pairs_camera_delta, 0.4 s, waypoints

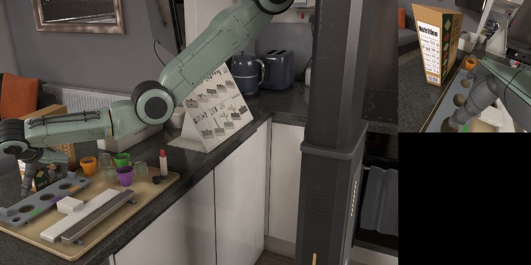R -456 146 1129, -25 82 52, 50 -34 79, 78, tips 20 -10 148, 19 122 149, 8 52 89, -14 48 80. Base. Camera 603, -4 -93 -37

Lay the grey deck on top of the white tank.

position x=+2 y=+45 z=+18 rotation rx=-0.6 ry=-0.3 rz=-0.1 grip=+1 thumb thumb_x=+0 thumb_y=+0 thumb_z=+0 index index_x=+0 index_y=+0 index_z=+0 middle middle_x=+0 middle_y=+0 middle_z=+0 ring ring_x=+0 ring_y=+0 ring_z=+0 | base forward=+0 left=+0 turn_left=+0.0
